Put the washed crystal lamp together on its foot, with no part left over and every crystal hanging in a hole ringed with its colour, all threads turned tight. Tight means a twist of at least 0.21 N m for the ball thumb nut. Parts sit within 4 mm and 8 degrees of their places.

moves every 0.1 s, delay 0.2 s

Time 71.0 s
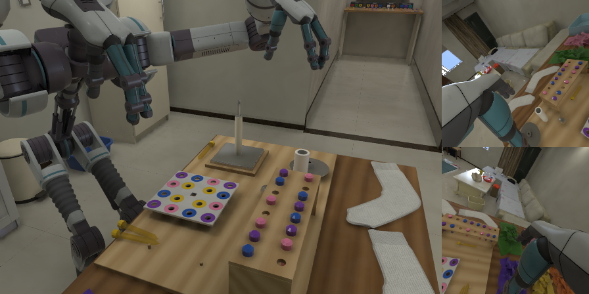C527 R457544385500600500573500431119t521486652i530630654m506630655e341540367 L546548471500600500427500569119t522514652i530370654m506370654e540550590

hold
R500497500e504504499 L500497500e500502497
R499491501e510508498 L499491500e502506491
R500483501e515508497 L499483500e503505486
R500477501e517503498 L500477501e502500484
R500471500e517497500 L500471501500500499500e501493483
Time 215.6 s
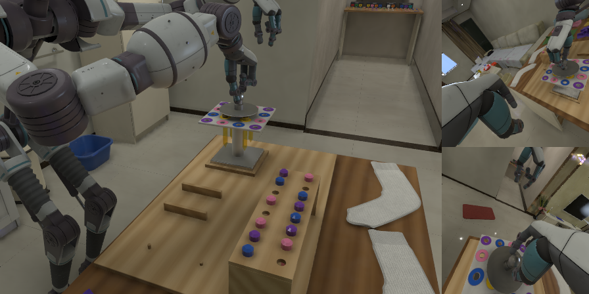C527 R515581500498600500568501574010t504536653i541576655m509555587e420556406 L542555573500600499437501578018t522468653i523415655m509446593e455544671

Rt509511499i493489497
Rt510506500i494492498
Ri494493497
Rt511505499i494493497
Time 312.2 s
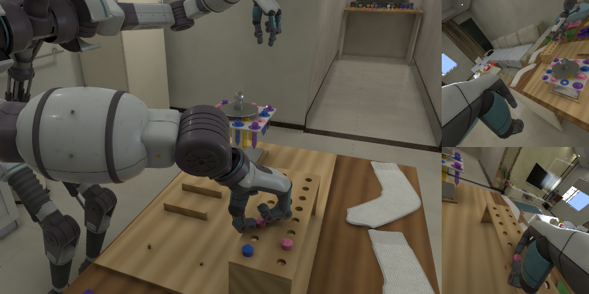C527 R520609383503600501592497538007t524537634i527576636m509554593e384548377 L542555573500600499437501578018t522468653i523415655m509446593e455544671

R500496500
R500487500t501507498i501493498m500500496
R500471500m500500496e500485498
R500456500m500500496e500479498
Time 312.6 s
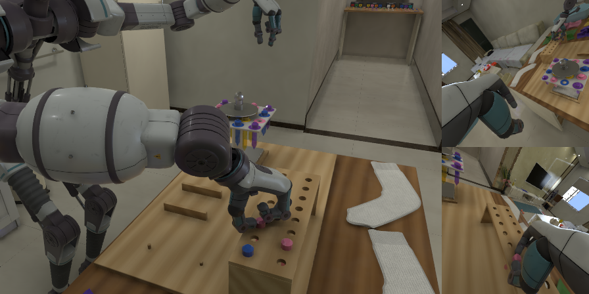C527 R520608383503600501592497538005t524538633i527574635m509553589e384547377 L542555573500600499437501578018t522468653i523415655m509446593e455544671

R500449503500501500500i501493497m500500496e500475498
R499455508500503500500e497477497
R496464522500508500500m500500496
R492471540500514500500
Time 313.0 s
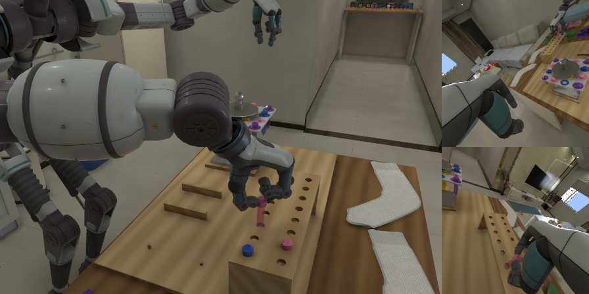C527 R520591384503600501593497537005t524538633i527574636m509554584e383538376 L542555573500600499437501578018t522468653i523415655m509446593e455544671

R490475556500519500500m500501497
R488479562500522500500
R488483565500524500500e500477501
R488486566501525500500m500501499e508476505
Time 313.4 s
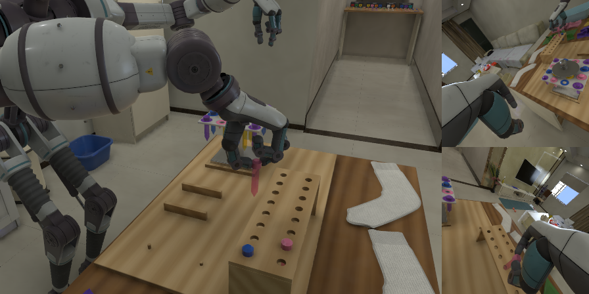C527 R517581397503600500598497521005t524538633i527574636m509554580e379532374 L542555573500600499437501578018t522468653i523415655m509446593e455544671

R488488566501525501500
R488489566500526501500
R488491566500527500500
R488492567500527500500e541483525
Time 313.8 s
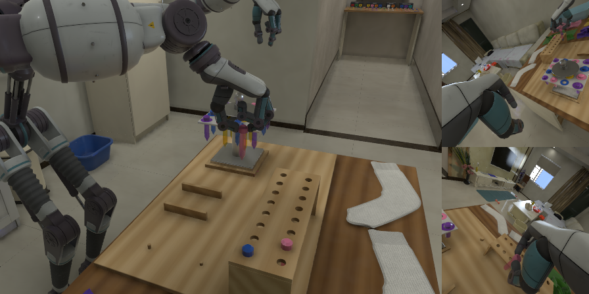C527 R512574426503600499599497483006t524538633i527574636m509556579e384521377 L542555573500600499437501578018t522468653i523415655m509446593e455544671

R488493567500526501500e547480531
R488494567500525501500e552482538
R488498567500524501500e553489543
R489499567500523501500e554490549
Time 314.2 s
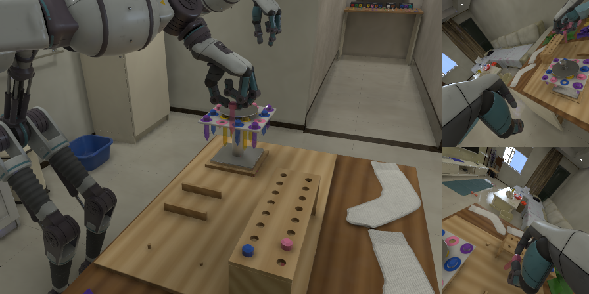C527 R507571453503600498586496449006t524538633i527574636m509556579e402515388 L542555573500600499437501578018t522468653i523415655m509446593e455545671

R489506561500521502500e550496548
R491511551500517502500e542497544
R493516535500512502500e527490533 Le499499501
R496518517e514489520
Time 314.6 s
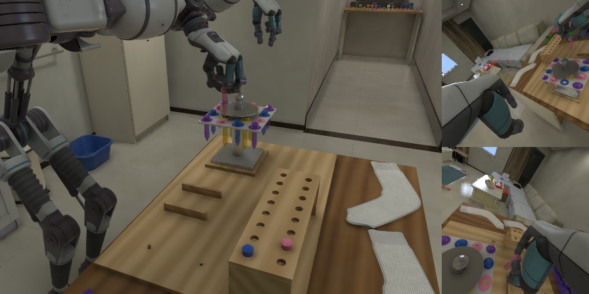C527 R502572478503600498567496426006t524538633i527574636m509556579e420513406 L542555573500600499437501578018t522468653i523415655m509446593e455544671

R499513504500502501500e505495508
R500506499
hold
hold
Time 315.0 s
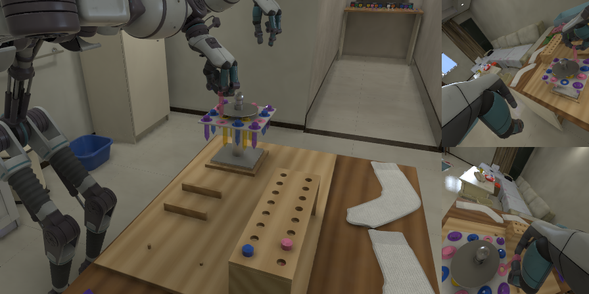C527 R501578484502600497561497421006t524538633i527574636m509556579e424510411 L542555573500600499437501578018t522468653i523415655m509446593e455545671

hold
R501511500
R502522500
R501535500e505517502
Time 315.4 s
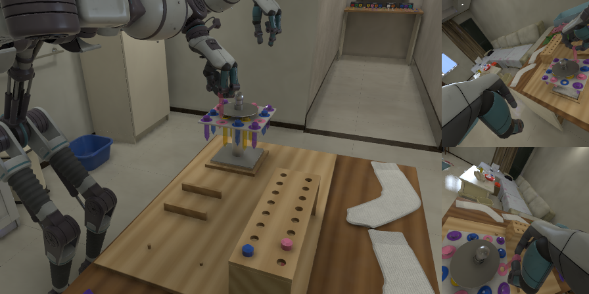C527 R501578484501600497561497421006t524538633i527574636m509556579e424511411 L542555573500600499437501578018t522468653i523415655m509446593e455545671

R501539501e505518502
R500536501
R499528501
R500513500
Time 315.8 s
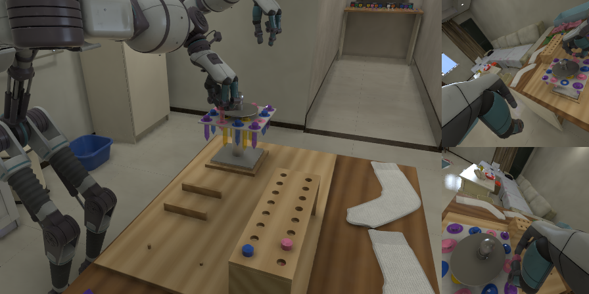C527 R502592484501600497561497421006t524538633i527574636m509556579e426518411 L542555573500600499437501578018t522468653i523415655m509446593e455544671

hold
hold
hold
R500499500t500503499i501496498
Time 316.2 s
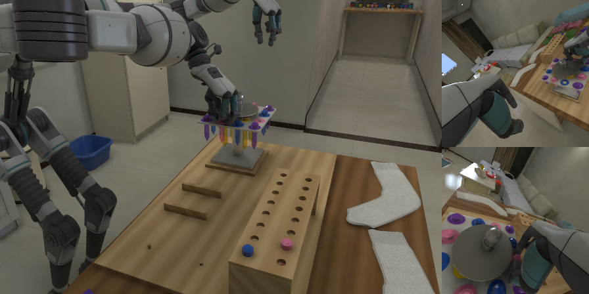C527 R502597484501600497561497421006t524538633i527574636m509556579e426521411 L542555573500600499437501578018t522468653i523415655m509446593e455544671

Rt500501500i500499500
R500498500t500499500i500501500
R500497500
R500490500t500499500i500501500
R500483498t500499500i500501500
R502477490500501500500t500495500i499505499m500500501e493485494
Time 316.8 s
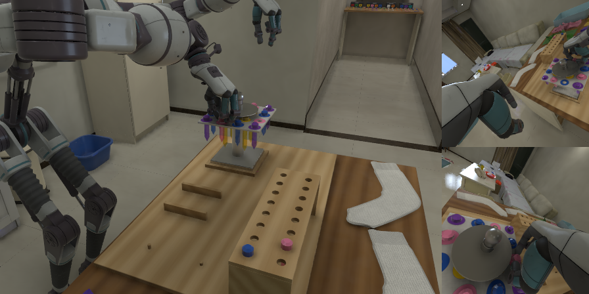C527 R502596484501600498561497421008t524537633i527575636m509556579e426520411 L542555573500600499437501578018t522468653i523415655m509446593e455544671

R505477479t500492500i498511499m500499506e489484490
R510482460500502500500t500495500i499508500m500500507e481488480
R514489443500503500500t500499500m500500507e476496474
R516497432500504500500t500503500m500500507e472500470
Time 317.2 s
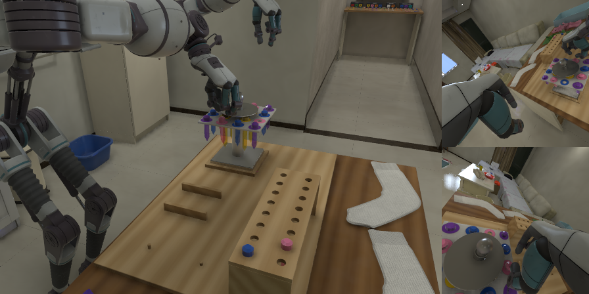C527 R503587479501600497560497420018t524530633i526583635m509555582e422515407 L542555574500600499437501578018t522468653i523415655m509446593e455544671

R517500430500504499500i500499500m500499506e473504472
R516504431500504499500m500499505e475506475
R516505432500505500500e477507478
R517504432500505500500e481504483
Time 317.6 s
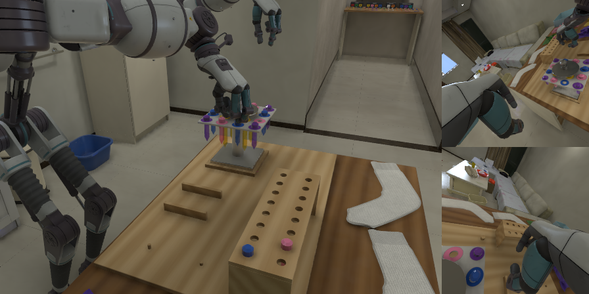C527 R509586453501600498556497417017t524532633i525584636m509554591e411516396 L542555573500600499437501578018t522468653i523415655m509446593e455544671

R517505432499505499500e482505485 Le500499500
R516509431499505499500e485508487
R516510431499505499500e487508489
R516511432500504499500e490509491
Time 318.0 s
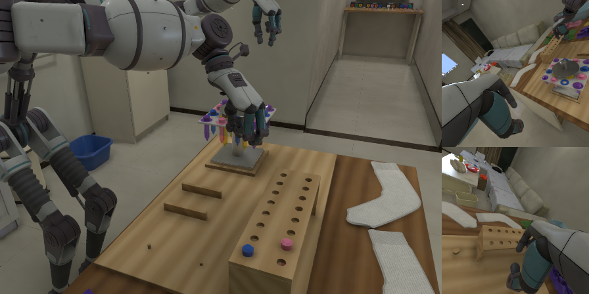C527 R516588425501600498550497413016t524532633i525584636m509554592e404518389 L542555573500600499437501578018t522468653i523415655m509446593e455544671

R516513433500504499500e493512493
R516513433499504499500e497511496
R516513434499504499500e501511499
R516517436499504499500e503514501
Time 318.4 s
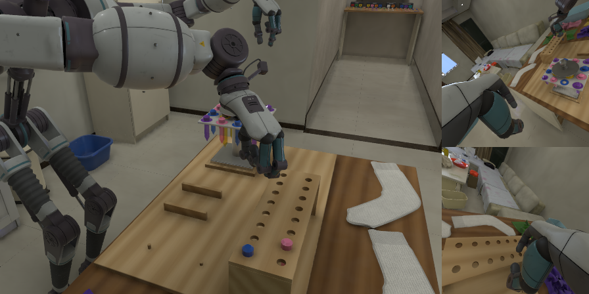C527 R521592401500600498545498411016t524532633i525584636m509554592e401521387 L542555573500600499437501578018t522468653i523415655m509446593e455544671

R515521440499504499500e506518503
R511526455499503499500e508518504
R507528472e505516503
R504525489
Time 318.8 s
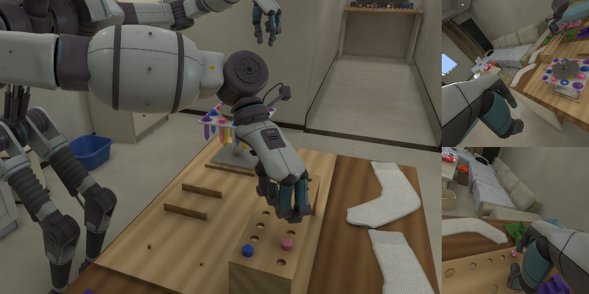C527 R527599372500600498540498408016t524532633i525584636m509554592e403528388 L542555573500600499437501578018t522468653i523415655m509446593e455544671

R501521497
R501512501
R500505501
hold
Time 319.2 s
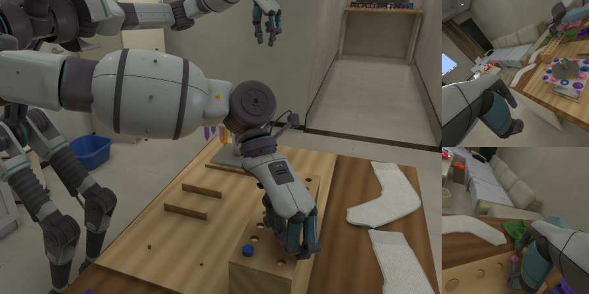C527 R529608367501600497539497408016t524532633i525584636m509554592e404533388 L542555573500600499437501578018t522468653i523415655m509446593e455544671

hold
hold
Rt500502500i501496500
Rt500504500i501495500
Ri501495500
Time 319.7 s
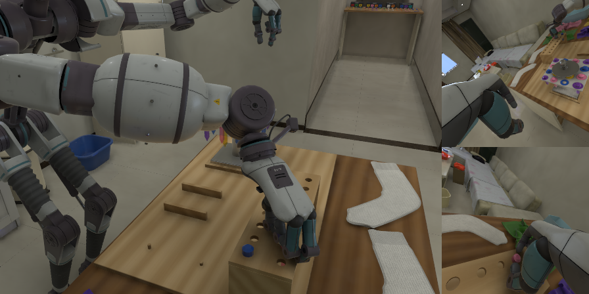C527 R529609367501600497539497408016t524532633i525584636m509554592e404533388 L542555573500600499437501578018t522468653i523415655m509446593e455544671

Rt500503500i500495500
Rt500502500i499500500
Rt500502500i500501500
Rt500503500
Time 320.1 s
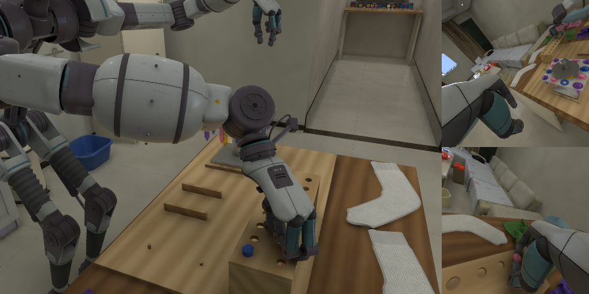C527 R529609367501600497539497408009t524536634i526578636m509554592e404533388 L542555573500600499437501578018t522468653i523415655m509446593e455544671

Rt500503500
Rt500499500i500499500
Rt500501499i500496499m500500499
Rt501504498i501494498m500500496
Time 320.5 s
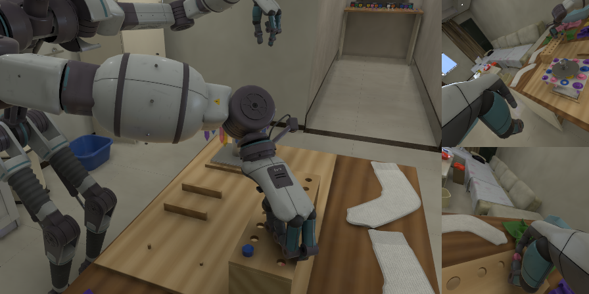C527 R529609368501600497539497408007t524539634i526579636m509554592e404533388 L542555573500600499437501578018t522468653i523415655m509446593e455544671

Rt501507497i501493497
R500495500m500500496
R500486500i501494498m500500496
R500470500t500506498m500500496
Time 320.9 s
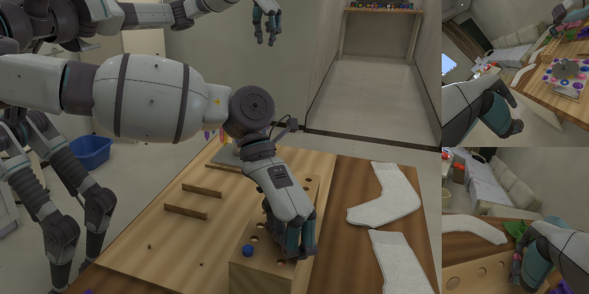C527 R529609367501600497539497408005t524540633i527576635m509554588e404533388 L542555573500600499437501578018t522468653i523415655m509446593e455544671

R500455500m500500496e498477499
R501449504500499500500m500500496e495474499
R500455510500496500500e494477498
R500467524500489500500t501506498m500500496e490483495
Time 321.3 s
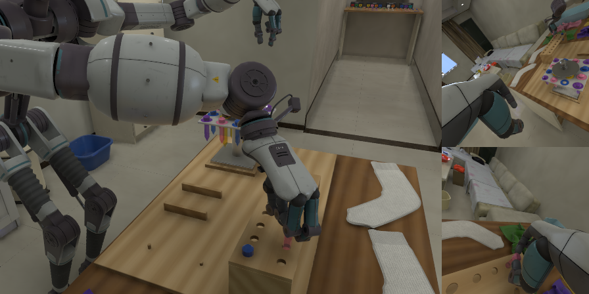C527 R529593368502600497539496408005t524540633i527576635m509554583e403525388 L542555573500600499437501578018t522468653i523415655m509446593e455544671

R501472542500482500500e488483494
R500479558500476501500e489488494
R500481566500473501500m500502498e490490495
R500486567501471501500e493495496
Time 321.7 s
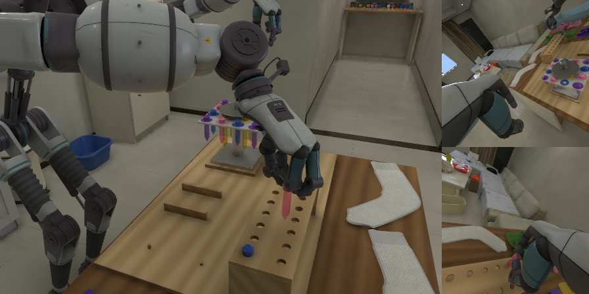C527 R529581383502600497558496419005t524540633i527576635m509554580e399518385 L542555573500600499437501578018t522468653i523415655m509446593e455544671

R501486568501470500500e496494498
R500489568501469500500e498497499
R500490568502468500500e500499500
R500492567502468500500e503499502
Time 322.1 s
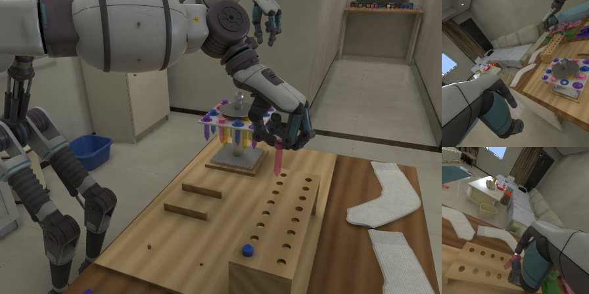C527 R529576410503600497586496449006t524540633i527576635m509556578e397516385 L542555573500600499437501578018t522468653i523415655m509446593e455544671

R500492567501468500500
R501493568501468500500
R501495569501467501500e516507510
R501496568502468501500e519505513
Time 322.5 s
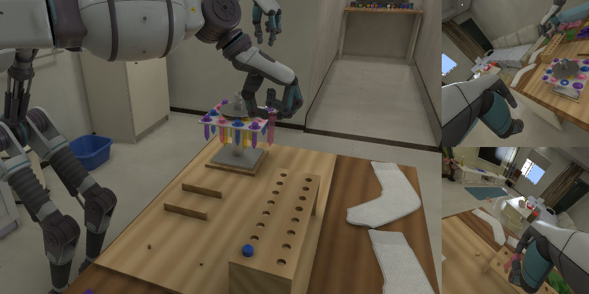C527 R529572437504600498599496491006t524540633i527576635m509556578e399516386 L542555573500600499437501578018t522468653i523415655m509446593e455544671

R501496569502469500500e522505516
R501498569501471500500
R501501569501472500500
R501507563501475501500e528515523
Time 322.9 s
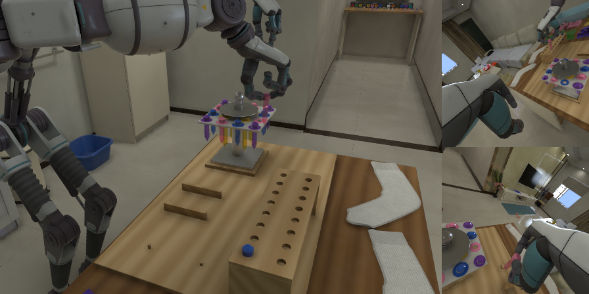C527 R530570461503600500596497528006t524540633i527576635m509556578e405517391 L543555573500600499437501578018t522468653i523415655m509446593e455544671

R501510553501479501500e524514521
R501515536501486501500e518513516
R500516517501493500500
R500514503
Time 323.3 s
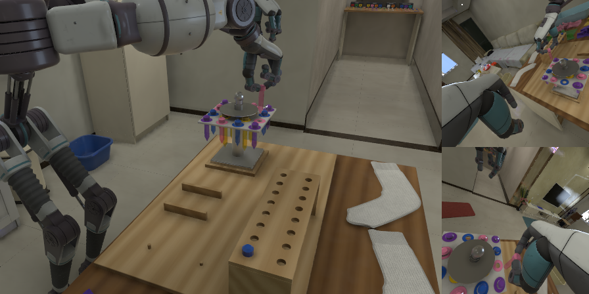C527 R530574486502600501581498559006t524540633i527576635m509556578e418523401 L543555574500600499437501578018t522468653i523415655m509446593e455544671

hold
R500502500
hold
hold
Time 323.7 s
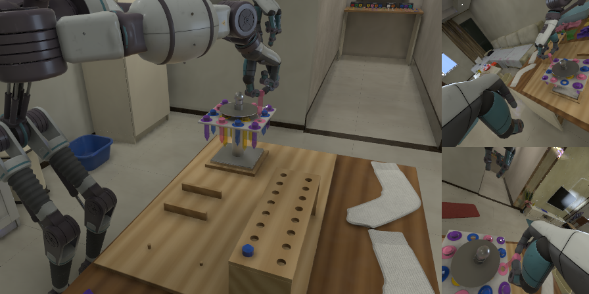C527 R530578486502600502580497560006t524540633i527576635m509556578e418526401 L542555573500600499437501578018t522468653i523415655m509446593e455544671

R500504500502500499500
R499509499504500498500
R499520498
R500529499e497515497
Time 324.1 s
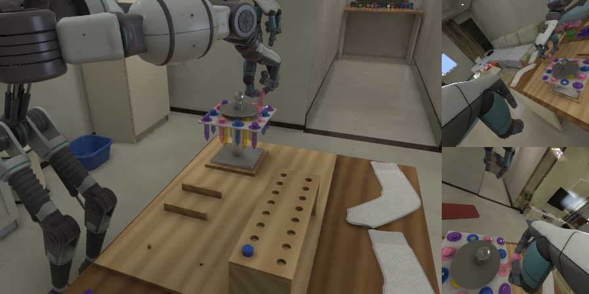C527 R530579487503600503580496560006t524540633i527576635m509556578e418526401 L542555574500600499437501578018t522468653i523415655m509446593e455544671

R500536500e500515500
R501534501e500515500
R500528501
R500518500
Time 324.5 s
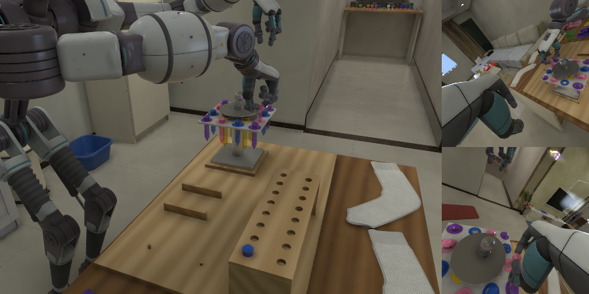C527 R530592487504600505580494560006t524540633i527576635m509556578e417534400 L542555573500600499437501578018t522468653i523415655m509446593e455544671

R500508500
hold
R500500501
R500500500
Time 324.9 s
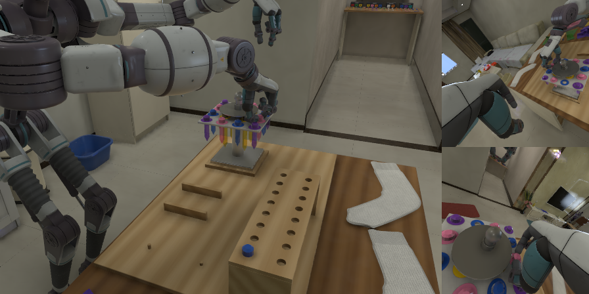C527 R530597487504600505580494560006t524540633i527576635m509556578e418537400 L542555573500600499437501578018t522468653i523415655m509446593e455544671

hold
Rt501503499i500497499
R500499500t499500500i500499500
Rt500499500i500501500
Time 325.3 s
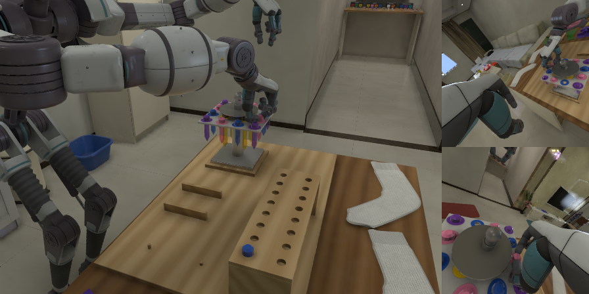C527 R530597487504600505580494560006t524540633i527576635m509556578e417537400 L542555573500600499437501578018t522468653i523415655m509446593e455544671

R500498500
R500494500t500499500i500501500
R500485500t500499500i500501500
R499478494500502500500t500495500i499505500m500500501
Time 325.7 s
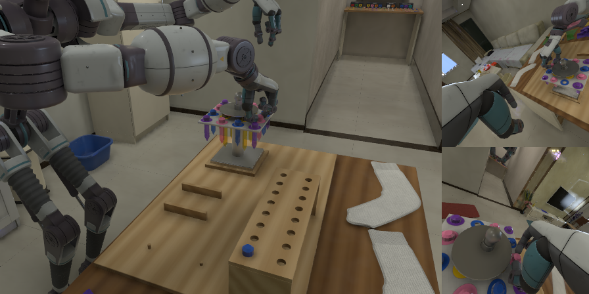C527 R530596487504600505580494560008t524538633i526577636m509556578e417536400 L542555573500600499437501578018t522468653i523415655m509446593e455544671

R498475484500506500500t501492500i499508499m500499506e492482492
R495480466500513500500t500495500i499506500m500499507e482480483
R492487448499519500500m500500507e473482476
R490495433499525500500t500501500m500500507e464487470
